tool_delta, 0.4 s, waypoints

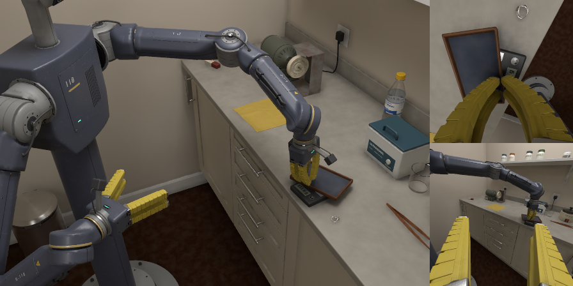R -213 722 793, 54 7 84, 84 3 -54, 110. L 239 923 1012, 11 99 2, -65 9 -75, 2. Camera 1854, -3 60 80, 100 5 0

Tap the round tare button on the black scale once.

L516510487494518498498
